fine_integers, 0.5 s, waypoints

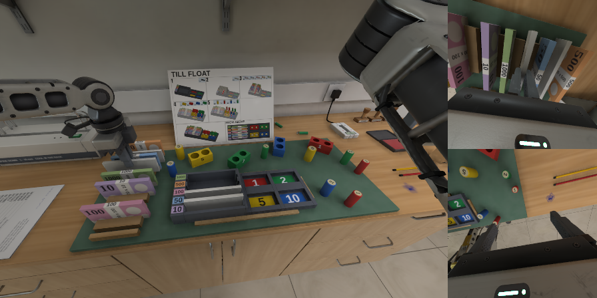R 381 -527 222, 0 0 -100, 0 -100 0, 110. L 506 225 90, 0 0 -100, 100 -1 0, 8. Base. Camera 124 -11 435, 76 -10 -65, -13 -99 0
38118,-52694,22162,31413,2,-3,11000,50643,22542,9043,22337,22069,25,779,0,0,0

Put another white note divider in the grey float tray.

38098,-52713,22142,31415,1,0,11000,48030,15831,15099,22355,22099,23,0,-16,-2,0
